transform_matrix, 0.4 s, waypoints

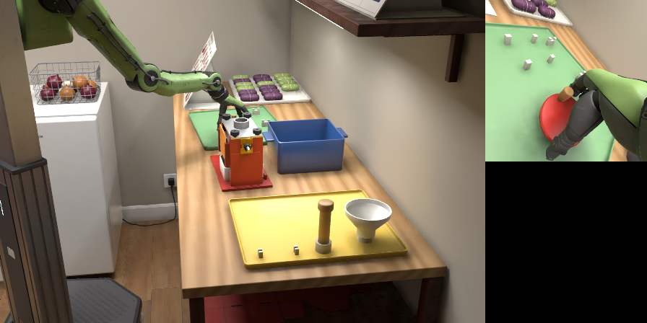R 650 -233 45, 0 0 -100, 98 -18 0, 96, tips 15 -12 123, 21 106 124, 4 107 125, -12 106 122. Base. Camera -777 -1596 763, 67 62 -40, 67 -74 -1
matrix: 0.177 0.984 0.000 0.650 0.984 -0.177 -0.003 -0.233 -0.003 0.001 -1.000 0.045; gripper: 0.096; thumb: 0.015 -0.012 0.123; index: 0.021 0.106 0.124; middle: 0.004 0.107 0.125; ring: -0.012 0.106 0.122
base: 0.000 0.000 0.000

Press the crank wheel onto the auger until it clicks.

matrix: 0.178 0.984 0.000 0.649 0.984 -0.178 -0.004 -0.233 -0.004 0.000 -1.000 0.040; gripper: 0.095; thumb: 0.015 -0.002 0.124; index: 0.021 0.098 0.125; middle: 0.004 0.102 0.125; ring: -0.012 0.101 0.122
